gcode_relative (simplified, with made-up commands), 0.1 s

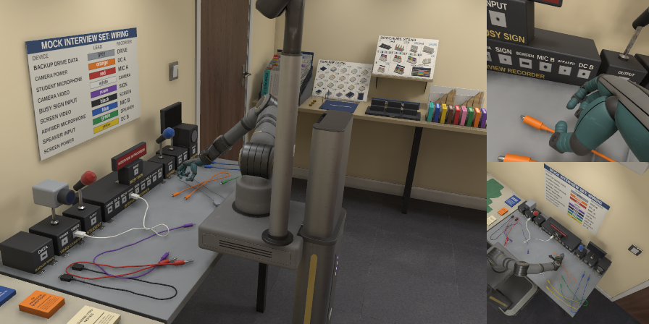R 455 -270 53, 16 52 -84, 95 -30 0, 12, tips 14 22 91, 14 57 92, 5 36 63. Base. Camera -340 1266 806, 31 -88 -36, -94 -35 4

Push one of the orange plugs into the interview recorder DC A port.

G91 G1 X2.4 Y8.4 Z-3.3 A0.0 B0.0 C0.0 S12.0
